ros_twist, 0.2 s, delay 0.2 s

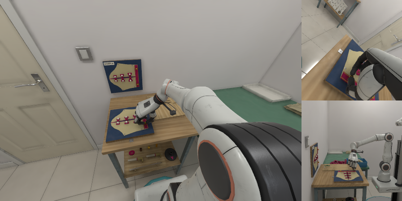R 464 66 39, 17 -1 -99, 3 100 0, 0, tips 24 53 155, 26 81 157, 9 64 89, -14 61 80, -31 59 72. Base. Head -14 37. Camera 25 136 553, 78 -19 -60, -24 -97 0

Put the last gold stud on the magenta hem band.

twist: {linear: {x: 0.004, y: 0.001, z: -0.007}, angular: {x: 0.00, y: 0.00, z: 0.00}}
gripper: {position: 0.000}
thumb: {thumb_x: 0.000, thumb_y: 0.000, thumb_z: 0.000}
index: {index_x: 0.000, index_y: 0.000, index_z: 0.000}
middle: {middle_x: 0.000, middle_y: 0.000, middle_z: 0.000}
ring: {ring_x: 0.000, ring_y: 0.000, ring_z: 0.000}
little: {little_x: 0.000, little_y: 0.000, little_z: 0.000}
cmd_vel: {linear: {x: 0.000, y: 0.000}, angular: {z: 0.00}}
head: {pan: 0.00, tilt: 0.00}
